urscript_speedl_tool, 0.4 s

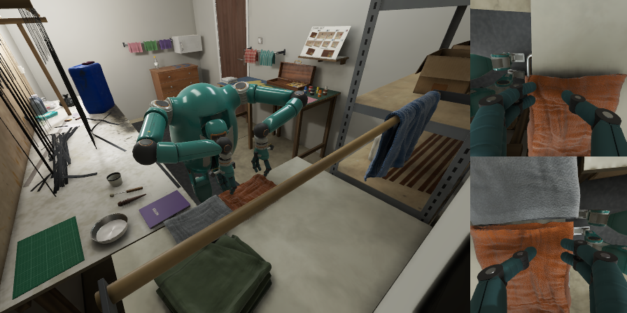R -68 673 756, 1 100 -3, -58 3 81, 36, tips 0 -27 145, 12 26 147, -12 26 147. L 104 673 883, 2 100 -2, 58 -3 -81, 38, tips 0 28 145, 12 -27 146, -12 -28 146. Base. Camera 1554, -3 54 84, 100 5 0

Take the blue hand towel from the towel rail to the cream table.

speedl(in_tool([0.000, -0.032, -0.124, 0.10, -0.01, 0.00]), a=5) # right
rq_move(151) # right
set_thumb([0.000, -0.015, 0.000]) # right
set_index([0.000, 0.016, 0.000]) # right
set_middle([0.000, 0.016, 0.000]) # right
speedl(in_tool([0.002, 0.032, -0.122, -0.09, 0.01, 0.00]), a=5) # left
rq_move(151) # left
set_thumb([0.000, 0.012, 0.000]) # left
set_index([0.000, -0.014, 0.000]) # left
set_middle([0.000, -0.011, 0.000]) # left
set_base([0.000, 0.000, 0.000])
